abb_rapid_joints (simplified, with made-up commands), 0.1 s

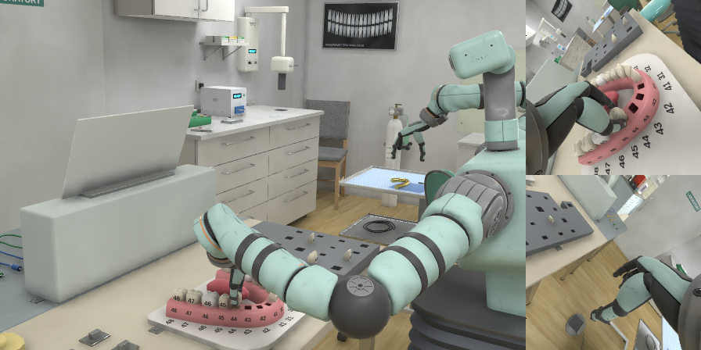R joints 76 135 -55 137 125 -59 39, 350 -368 246, -1 -1 -100, 99 11 -1, 48, tips 13 -2 104, 13 80 105, 5 37 62. L joints 24 70 -3 96 131 -96 -25, 457 378 65, 1 -1 -100, -36 93 -1, 9, tips 13 -24 104, 13 -54 105, 6 -38 53. Torso joints 219. Base. Camera -104 1231 556, 50 -84 -23, -86 -52 2
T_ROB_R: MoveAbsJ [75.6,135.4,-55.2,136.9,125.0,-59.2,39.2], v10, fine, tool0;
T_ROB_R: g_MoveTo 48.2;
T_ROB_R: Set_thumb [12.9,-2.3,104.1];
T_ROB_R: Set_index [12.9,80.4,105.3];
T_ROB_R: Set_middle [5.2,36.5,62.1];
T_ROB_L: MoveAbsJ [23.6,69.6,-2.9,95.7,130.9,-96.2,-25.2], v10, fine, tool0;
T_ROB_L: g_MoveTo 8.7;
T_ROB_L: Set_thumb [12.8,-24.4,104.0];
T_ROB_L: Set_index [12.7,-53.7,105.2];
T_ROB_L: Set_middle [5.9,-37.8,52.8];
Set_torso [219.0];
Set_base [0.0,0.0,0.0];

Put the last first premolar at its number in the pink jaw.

T_ROB_R: g_MoveTo 48.1;
T_ROB_R: Set_thumb [12.9,-2.2,104.2];
T_ROB_R: Set_index [13.0,80.5,105.3];
T_ROB_R: Set_middle [4.8,36.7,61.6];
T_ROB_L: MoveAbsJ [23.1,68.9,-2.9,95.5,130.0,-95.8,-25.8], v50, fine, tool0;
T_ROB_L: g_MoveTo 0.0;
T_ROB_L: Set_thumb [13.8,-36.2,101.0];
T_ROB_L: Set_index [14.7,-41.2,101.6];
T_ROB_L: Set_middle [5.9,-37.3,53.5];
Set_base [0.0,-0.1,0.0];
